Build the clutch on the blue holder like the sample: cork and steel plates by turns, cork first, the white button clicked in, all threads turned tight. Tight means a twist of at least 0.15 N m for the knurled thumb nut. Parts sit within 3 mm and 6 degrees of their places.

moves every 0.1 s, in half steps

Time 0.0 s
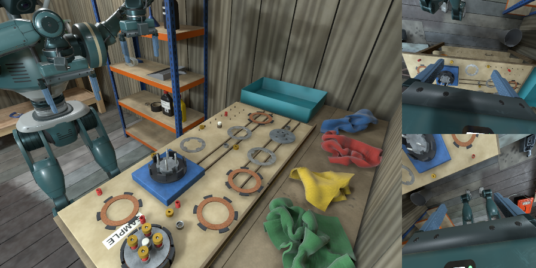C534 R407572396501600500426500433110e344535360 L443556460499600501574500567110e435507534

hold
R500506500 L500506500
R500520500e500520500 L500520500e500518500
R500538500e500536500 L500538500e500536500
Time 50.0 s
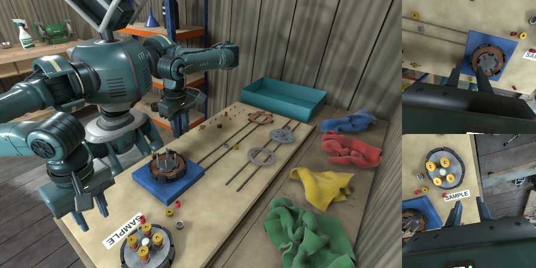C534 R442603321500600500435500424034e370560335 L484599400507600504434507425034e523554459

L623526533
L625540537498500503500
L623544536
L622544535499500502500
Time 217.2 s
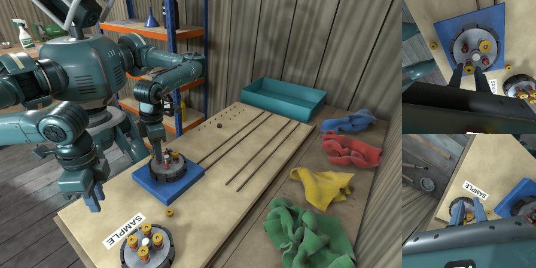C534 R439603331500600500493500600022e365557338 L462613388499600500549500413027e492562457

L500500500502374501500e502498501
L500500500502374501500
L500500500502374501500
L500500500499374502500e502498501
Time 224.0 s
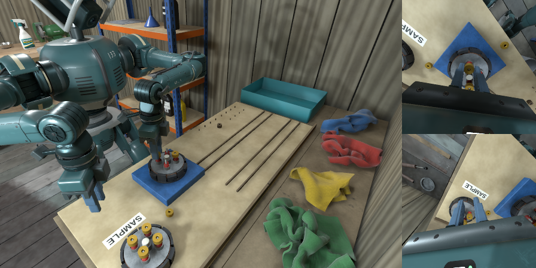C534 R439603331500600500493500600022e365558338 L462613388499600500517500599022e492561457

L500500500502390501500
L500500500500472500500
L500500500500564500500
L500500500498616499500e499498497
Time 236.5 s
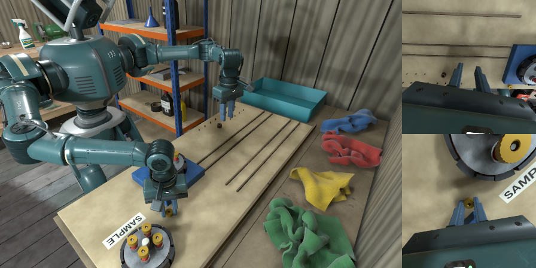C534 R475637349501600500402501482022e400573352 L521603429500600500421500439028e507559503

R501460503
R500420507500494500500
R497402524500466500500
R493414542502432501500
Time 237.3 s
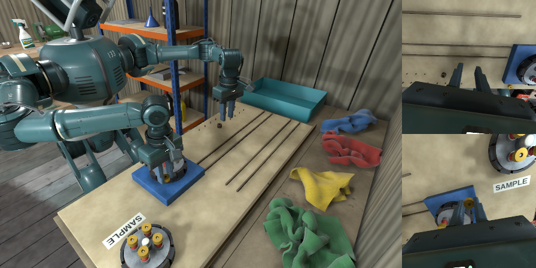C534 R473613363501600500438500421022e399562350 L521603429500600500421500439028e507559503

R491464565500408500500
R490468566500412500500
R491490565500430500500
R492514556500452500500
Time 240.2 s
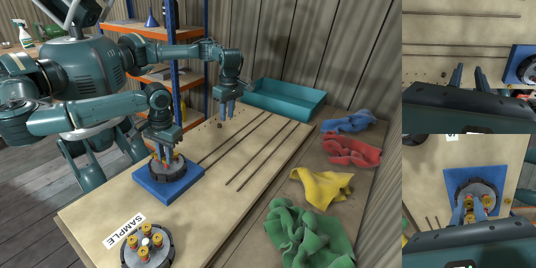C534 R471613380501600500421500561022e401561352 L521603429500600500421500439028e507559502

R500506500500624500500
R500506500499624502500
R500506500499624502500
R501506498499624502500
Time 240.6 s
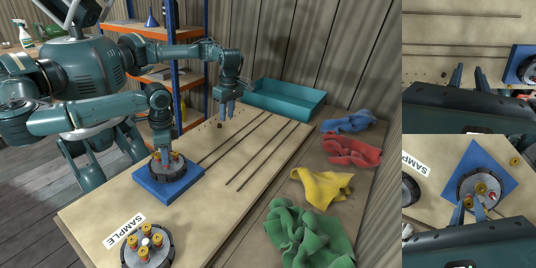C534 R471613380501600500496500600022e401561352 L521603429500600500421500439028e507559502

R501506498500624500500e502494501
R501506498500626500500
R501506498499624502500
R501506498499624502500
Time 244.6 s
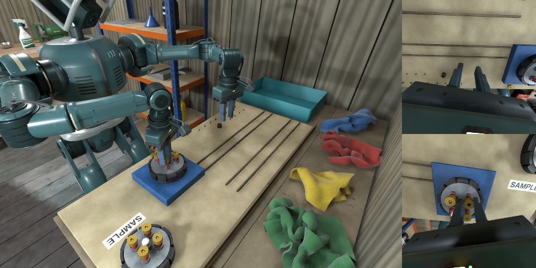C534 R471613380501600500462500408021e401562352 L521603429500600500421500439028e507559502

R500502500500616500500e502494501
R500502500500626500500
R500502500500626500500
R500502500500626500500
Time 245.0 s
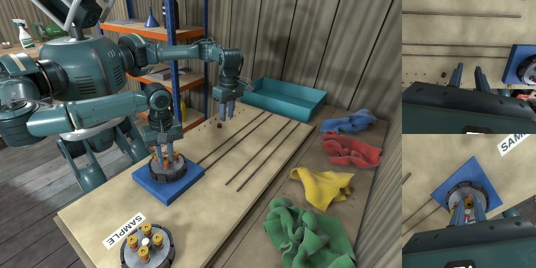C534 R471613380501600500405501468021e401561352 L521603429500600500421500439028e507559502

R502500501500626500500
R502500501500626500500
R502500501500626500500
R502500501500626500500
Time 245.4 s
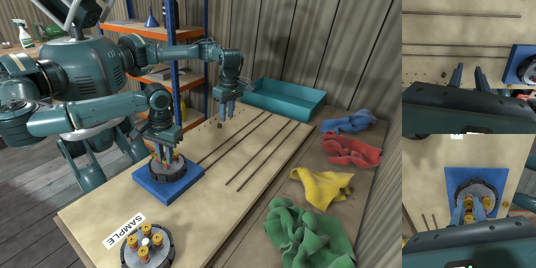C534 R471613380501600500416500554021e401561352 L521603429500600500421500439028e507559502

R502500501500626500500
R502500501499626502500
R502500501499626502500e503494502
R502500501500626500500
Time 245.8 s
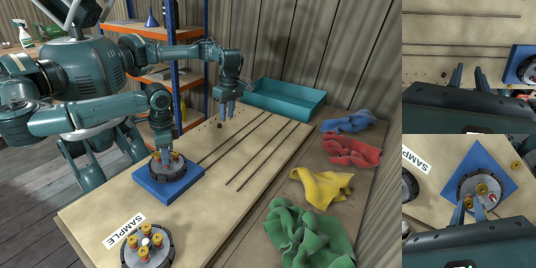C534 R471613380500600500490500599021e401561352 L521603429500600500421500439028e507559502

R502500501500626500500
R502500501498626499500
R502500501498626499500e497492501
R502500501498626499500 Le499500502
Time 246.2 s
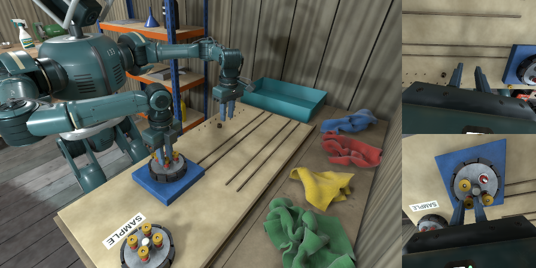C534 R471613380500600500571500570021e401560352 L521603429500600500421500439028e507559502

R502500501500626500500
R500500500500626500500
R500500500500626500500
R500500500500626500500
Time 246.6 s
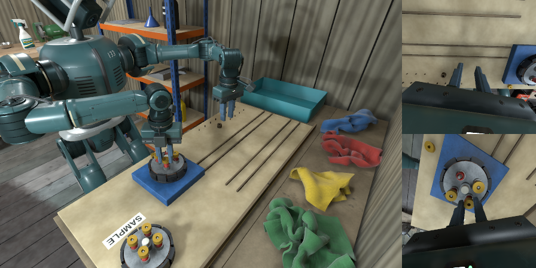C534 R471613380501600500599499488021e401559352 L521603429500600500421500439028e506558503

R500500500499626502500
R500500500499618502500
R500500500500576500500
R500500500500530500500
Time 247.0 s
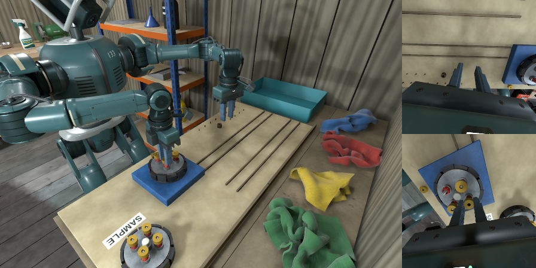C534 R471613380501600500564500423021e401559352 L521603429500600500421500439028e506558503

hold
hold
R500500500500450500510
R500500500500400500507
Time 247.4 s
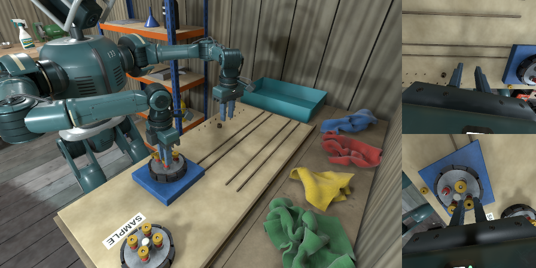C534 R471613380501600500570500429024e401559352 L521603429500600500421500439028e506558503

R500500500500376500500
R500500500500374500500
R500500500500374500500
R500500500500374500500
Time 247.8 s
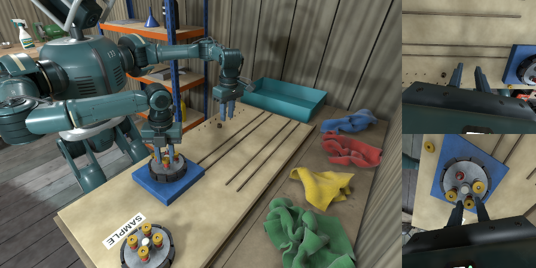C534 R471613380500600500600500510028e401560352 L521603429500600500421500439028e506558503

R502500501500374500500
R500500500500374500500
R500500500502374501500
R500500500502374501500
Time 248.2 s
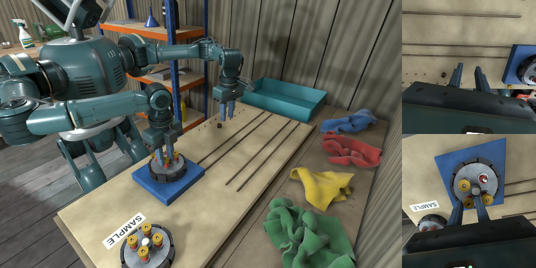C534 R471613380500600500555500584028e401560352 L521603429500600500421500439028e506558503

R500500500500374500500
R500500500501374498500
R500500500501374498500
R500500500500374500500
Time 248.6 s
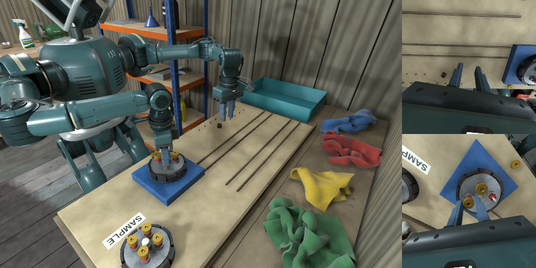C534 R471613381501600500469500595028e401561352 L521603429500600500421500439028e506558503

R500500500500374500500
R500500500500374500500
R501500498500374500500
R500500500500374500500
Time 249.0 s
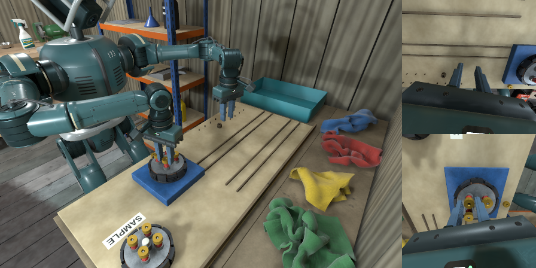C534 R471613380501600500406501535028e401561352 L521603429500600500421500439028e506558503

R500500500502374501500
R500500500502376501500
R500500500500376500500
R500500500500374500472
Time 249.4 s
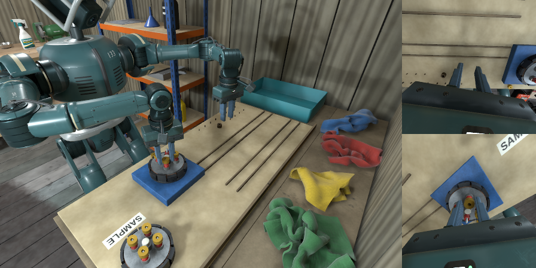C534 R471613380500600500409500459028e401562352 L521603429500600500421500439028e506558503

R500500500500372500500
R500500500502390501500
R500500500500474500500
R500500500500564500500
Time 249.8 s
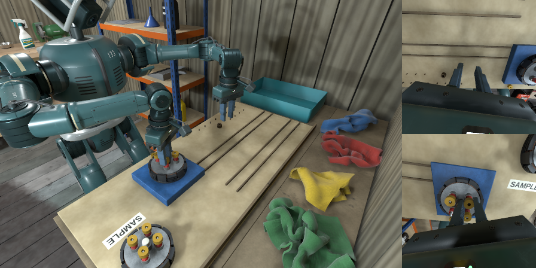C534 R471613380500600500461500408022e401562352 L521603429500600500421500439028e506558503

R500500500500614500500
R500500500500626500500
R500500500500626500500e500492500
R500500500500626500500
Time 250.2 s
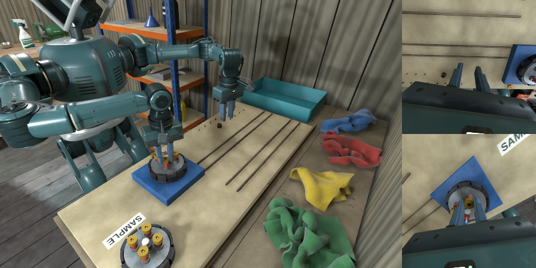C534 R471613380500600500409500458022e401561352 L521603429500600500421500439028e506558503

R502500501498626499500
R502500501497626501500
R502500501500626500500
R502500501500626500500
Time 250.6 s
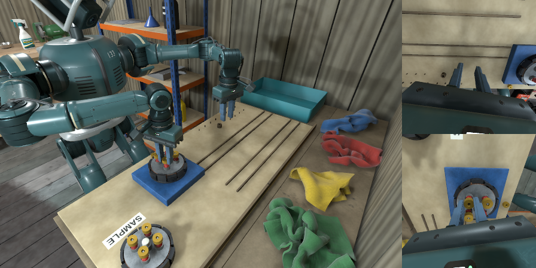C534 R471613380500600500416500554022e401561352 L521603429500600500421500439028e506558503

R502500501500626500500
R502500501500626500500
R502500501500626500500
R502500501500626500500
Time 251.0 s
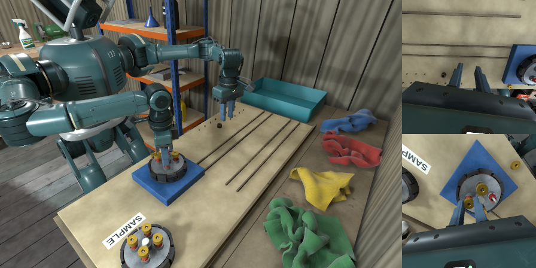C534 R471613380500600501489499599022e401561352 L521603429500600500421500439028e506558503

R502500501499626502500
R502500501499626502500
R502500501497626501500
R502500501497626501500
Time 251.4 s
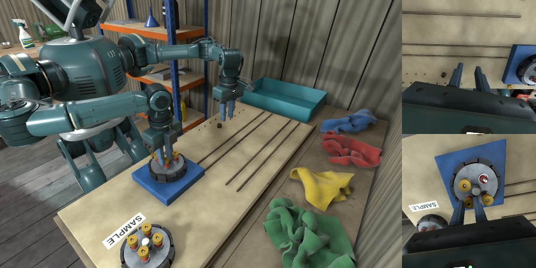C534 R471613380500600501571499570022e401561352 L521603429500600500421500439028e506558503

R500500500497626501500e503492502
R500500500500628500500
R500500500500628500500
R500500500500626500500
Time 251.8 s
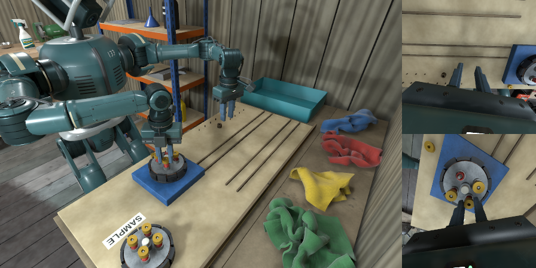C534 R471613380501600500600499499022e401560352 L521603429500600500421500439028e506558503

R502500501500626500500
R500498500499618502500
R500498500499576502500
R500498500500530500500
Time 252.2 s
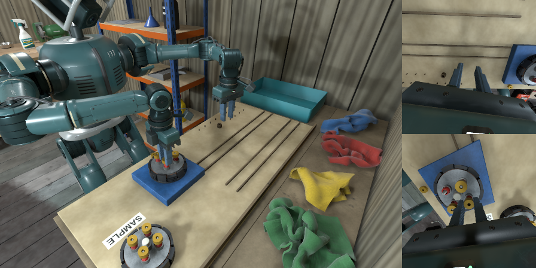C534 R471613380500600500563500423022e401560352 L521603429500600500421500439028e506558503

hold
hold
hold
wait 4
R500496500500450500510
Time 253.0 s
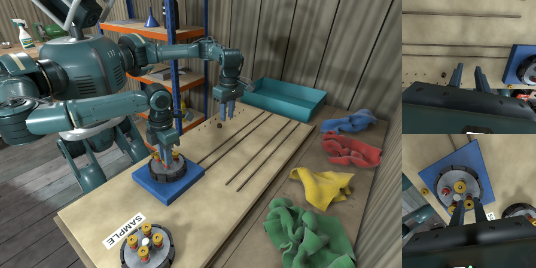C534 R471613380500600500562500421022e401560352 L521603429500600500421500439028e506558503

R500496500500400500507
R500498500500376500500
R500502500500376500500
R500502500502374501500
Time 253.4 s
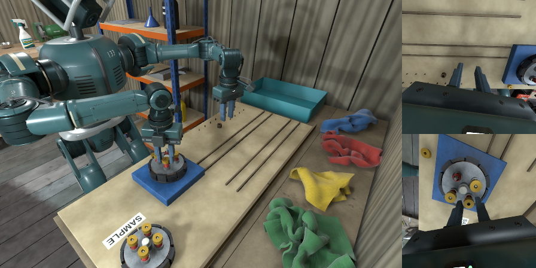C534 R471613380500600500600500498029e401560352 L521603429500600500421500439028e506558503

R500500500502372501500
R500500500500374500500
R500500500501374498500
R500500500501374498500
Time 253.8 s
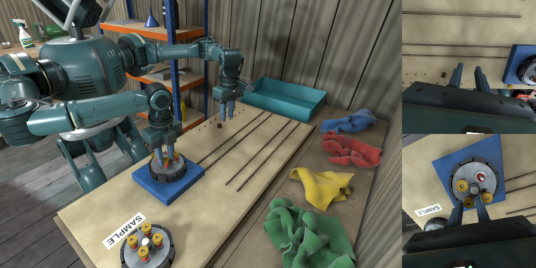C534 R471613380500600500564500577029e401561352 L521603429500600500421500439028e506558503

R500500500500374500500
R500500500500374500500
R500500500500374500500
R500500500501374498500
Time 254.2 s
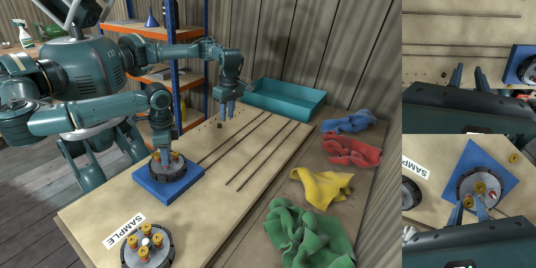C534 R471613380500600500480500598029e401561352 L521603429500600500421500439028e506558503

R500500500500374500500
R500500500500374500500
R500500500502374501500
R500500500502374501500
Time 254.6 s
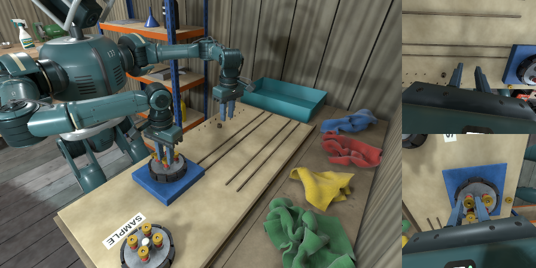C534 R471613380500600500411500545029e401561352 L521603429500600500421500439028e506558503

R500500500500374500500
R500500500501374498500
R500500500500374500500
R500500500500374500500
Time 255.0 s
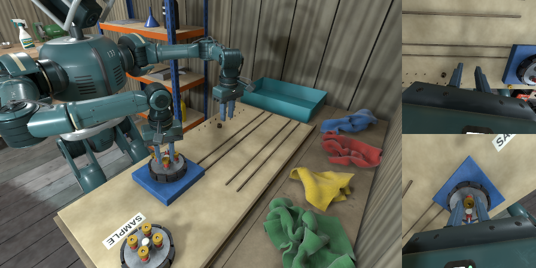C534 R471613380500600500409500459029e401562352 L521603429500600500421500439028e506558503

R500500500500374500472
R500500500502374501500
R500500500502390501500
R500500500500474500500
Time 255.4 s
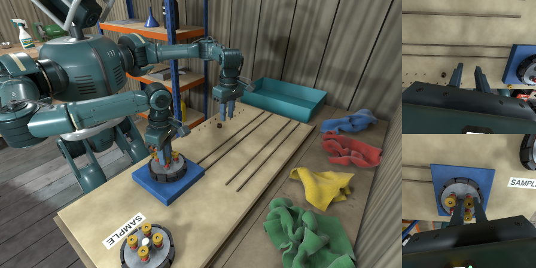C534 R471613380500600500465500406022e401562352 L521603429500600500421500439028e506558503

R500500500500564500500
R500500500500614500500
R500500500500626500500
R500500500500626500500e502494501
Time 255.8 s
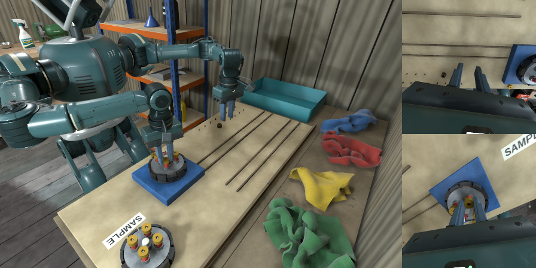C534 R471613380500600500415500448022e401562352 L521603429500600500421500439028e506558503

R500500500500626500500
R500500500500626500500
R500500500499626502500
R500500500499626502500
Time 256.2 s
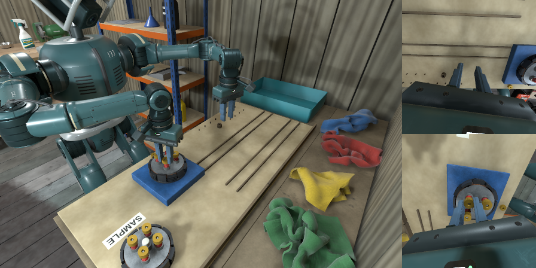C534 R471613380500600500410500544022e401561352 L521603429500600500421500439028e506558503

R500500500499626502500
R500500500499626502500
R500500500499626502500
R500500500500626500500
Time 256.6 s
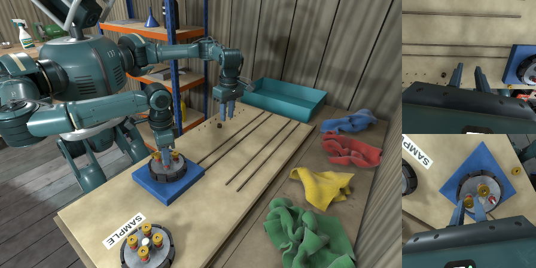C534 R471613380500600500478500598022e401561352 L521603429500600500421500439028e506558503

R500500500500626500500e500492500
R500500500500626500500
R500500500499626502500
R500500500499626502500
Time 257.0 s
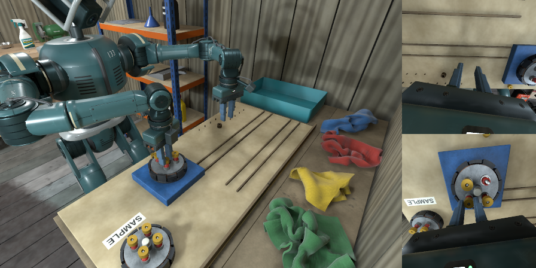C534 R471613380500600501563499578022e401560352 L521603429500600500421500439028e506558503

R500500500499626502500
R500500500497626501500
R500500500497628501500
R500498500499626502500
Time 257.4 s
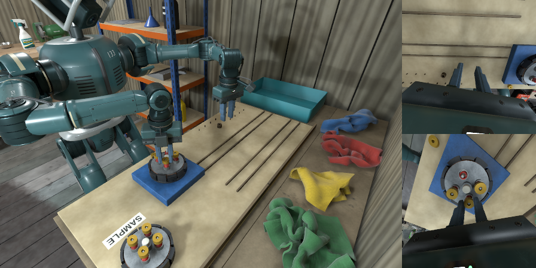C534 R471613380501600500600499499022e401560352 L521603429500600500421500439028e506558503

R500498500499626502500
R500498500499626502500
R500498500500618500500
R500498500500576500500
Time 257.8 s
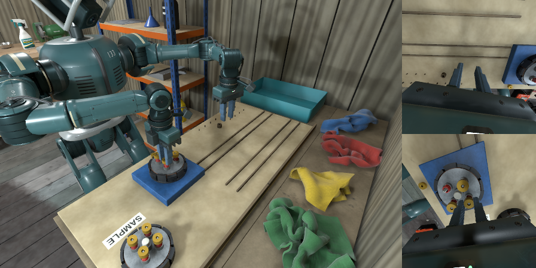C534 R471613380500600500572500430022e401560352 L521603429500600500421500439028e506558503

R500498500500532500500
hold
hold
R500498500500498500510
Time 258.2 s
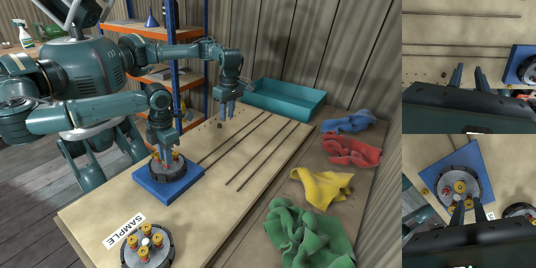C534 R471613380500600500561500421022e401560352 L521603429500600500421500439028e506558503

R500498500500498500507
hold
hold
R500502500500492500500
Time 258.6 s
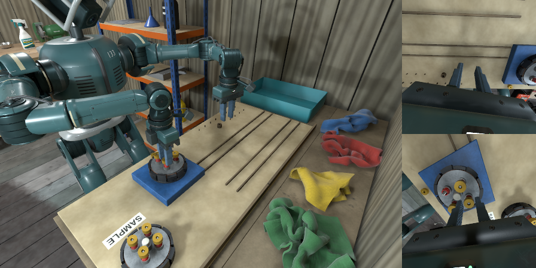C534 R471613380501600500562500421029e401559352 L521603429500600500421500439028e506558503

R500502500500454500500
R500500500500412500500
R500500500500388500500
R500500500502382501500
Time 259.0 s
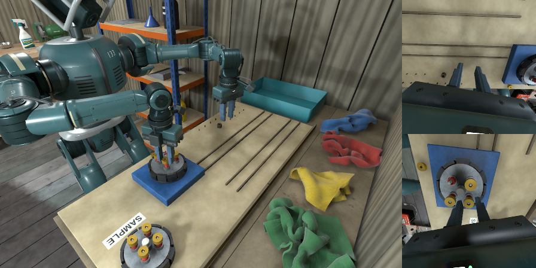C534 R471613380501600500596499472029e401560352 L521603429500600500421500439028e506558503

R500500500502380501500
R500500500500380500500
R500500500500382500500
R500500500500382500500
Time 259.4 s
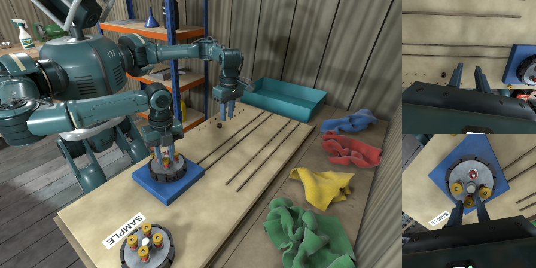C534 R471613380500600500585500553029e401560352 L521603429500600500421500439028e506558503

R500500500501382498500
R500500500501382498500
R500500500500382500500
R500500500500380500500
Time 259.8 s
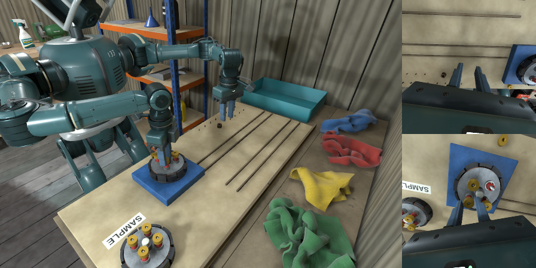C534 R471613380500600500516500599029e401561352 L521603429500600500421500439028e506558503

R500500500500380500500
R500500500500382500500
R500500500500382500500
R500500500502380501500
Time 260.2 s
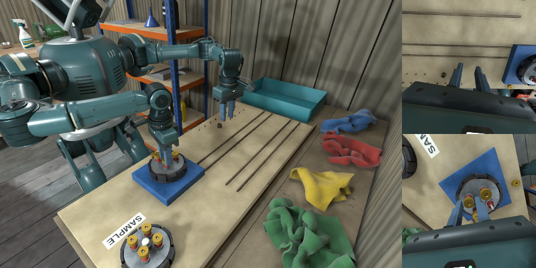C534 R471613381500600500446500584029e401561352 L521603429500600500421500439028e506558503

R500500500502380501500
R500500500501390498472
R500500500501428498500
R500500500500472500500
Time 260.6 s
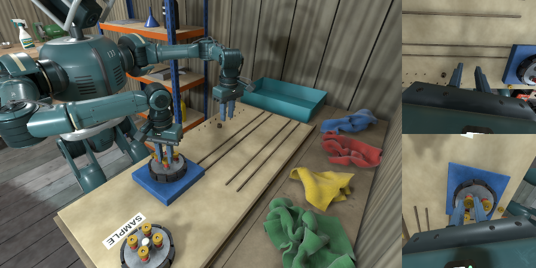C534 R471613381501600500403501525021e401562352 L521603429500600500421500439028e506558503

hold
R500500500500508500500
R500500500500546500500
R500500500499590502500
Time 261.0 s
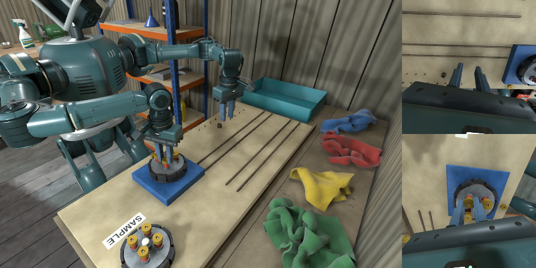C534 R471613381501600500410501545021e401562352 L521603429500600500421500439028e506558503

R500500500499614502500e502492501 Le500502500
R500500500500618500500
R500500500500618500500
R500500500500618500500
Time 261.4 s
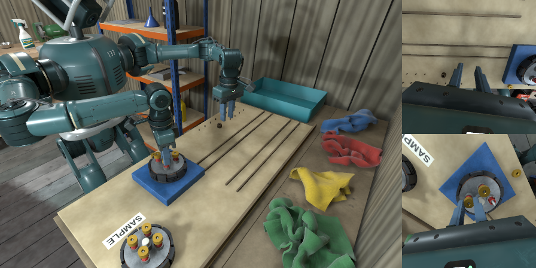C534 R471613380501600500463500593021e401561352 L521603429500600500421500439028e506558503

R500500500500618500500
R500500500500618500500
R500500500500620500500
R500500500500620500500
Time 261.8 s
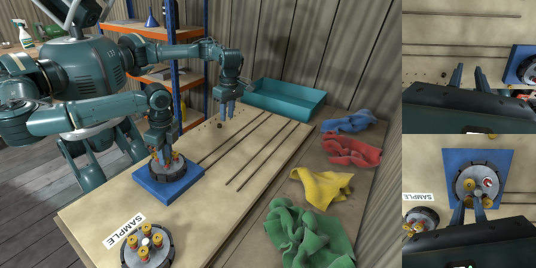C534 R471613380501600500554499584021e401561352 L521603429500600500421500439028e506558503

R500500500499618502500
R500500500499618502500e503492502
R500500500500618500500 Le500504500
R500500500500618500500e502492501
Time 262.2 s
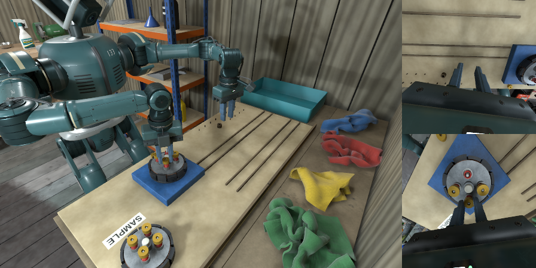C534 R471613380501600500599499516021e401560352 L521603429500600500421500439028e507558503

R500498500500618500500
R502498501499618502500
R502498501499618502500
R502498501500612500500
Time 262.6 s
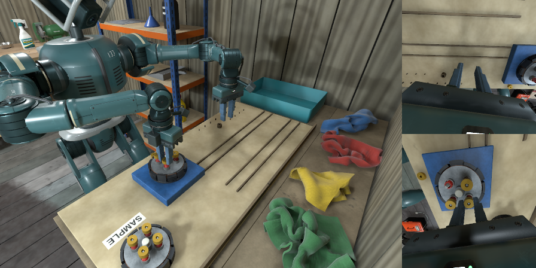C534 R471613380500600500578500437021e401559352 L521603429500600500421500439028e506559502

R502498501500572500500
R502498501500530500500
hold
hold
